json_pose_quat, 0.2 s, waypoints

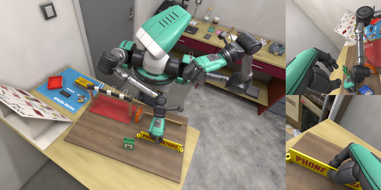R 511 165 74, 8 24 -97, 100 -4 7, 0, tips 15 37 125, 23 51 126, 6 52 124, -10 40 62, -21 40 56. L 385 198 422, 13 -23 -96, -47 84 -26, 24, tips 15 -27 125, 24 -66 126, 6 -66 125, -10 -40 66, -21 -39 60. Base. Camera 869 113 808, -64 -14 -75, -30 95 8
{"right": {"position": [0.511, 0.165, 0.074], "rotation": [0.058, -0.712, -0.691, -0.114], "gripper": 0.000, "thumb": [0.015, 0.037, 0.125], "index": [0.023, 0.051, 0.126], "middle": [0.006, 0.052, 0.124], "ring": [-0.010, 0.040, 0.062], "little": [-0.021, 0.040, 0.056]}, "left": {"position": [0.385, 0.198, 0.422], "rotation": [0.034, -0.251, 0.959, -0.128], "gripper": 0.024, "thumb": [0.015, -0.027, 0.125], "index": [0.024, -0.066, 0.126], "middle": [0.006, -0.066, 0.125], "ring": [-0.010, -0.040, 0.066], "little": [-0.021, -0.039, 0.060]}, "base": [0.000, 0.000, 0.000]}

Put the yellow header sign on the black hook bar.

{"right": {"rotation": [0.058, -0.711, -0.691, -0.113], "thumb": [0.016, 0.050, 0.121], "index": [0.023, 0.048, 0.124], "middle": [0.006, 0.049, 0.123], "ring": [-0.010, 0.040, 0.059], "little": [-0.021, 0.040, 0.054]}, "left": {"index": [0.024, -0.067, 0.126], "ring": [-0.010, -0.040, 0.065], "little": [-0.021, -0.040, 0.059]}}
